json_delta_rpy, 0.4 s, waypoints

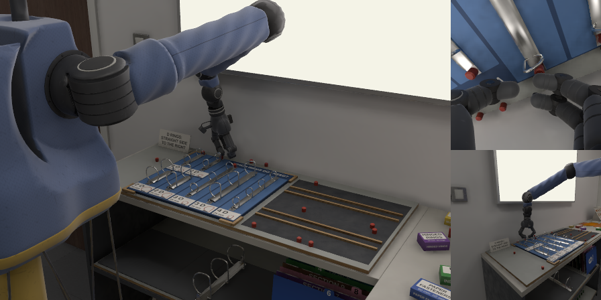R 863 -37 824, 20 -12 -97, 54 84 1, 15, tips 0 -20 159, 15 18 159, -15 17 160. Base. Camera -736 -1113 1599, 77 52 -36, 56 -83 -1

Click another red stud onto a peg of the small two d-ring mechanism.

{"arm": {"position": {"x": 0.6, "y": 0.1, "z": -13.1}, "rotation": {"roll": -0.1, "pitch": 0.0, "yaw": 0.1}, "thumb": {"thumb_x": 0.0, "thumb_y": -0.7, "thumb_z": 0.7}, "index": {"index_x": 0.0, "index_y": 1.0, "index_z": 1.7}, "middle": {"middle_x": 0.0, "middle_y": 0.6, "middle_z": -0.5}}}
